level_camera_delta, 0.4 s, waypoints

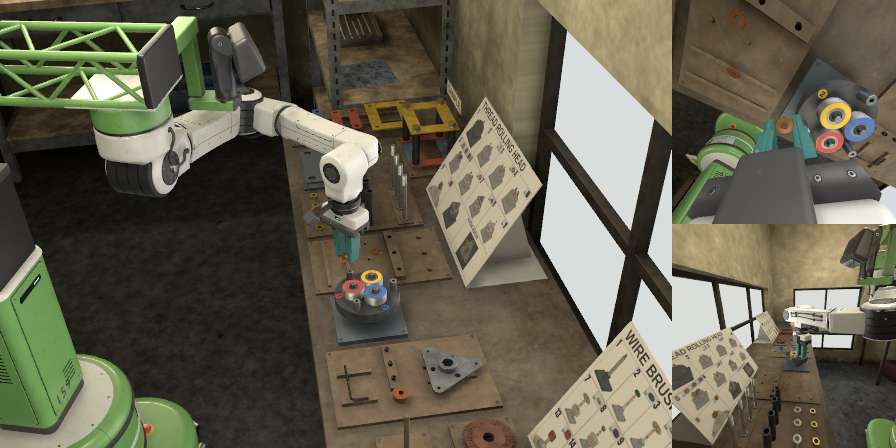R -29 1041 1347, 0 100 0, 73 0 -68, 25. Base. Camera 1962, -3 58 81, 100 5 0

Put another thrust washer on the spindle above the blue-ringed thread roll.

R544491420500500500476 B500500500
